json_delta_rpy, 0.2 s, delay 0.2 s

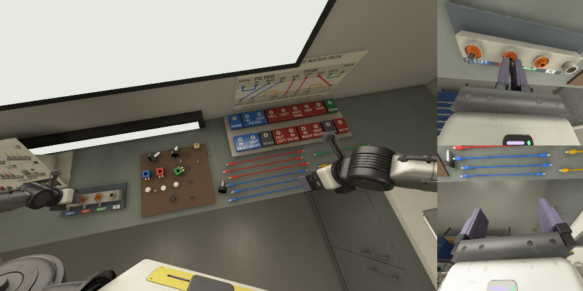R 370 -269 331, 7 5 -100, 52 -85 -1, 94. L 127 628 85, 0 0 -100, 34 -94 0, 8. Base. Head 12 69. Camera 215 12 837, 36 8 -93, 21 -98 0

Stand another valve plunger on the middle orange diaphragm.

{"left": {"position": {"x": -0.3, "y": 1.1, "z": -4.3}}}
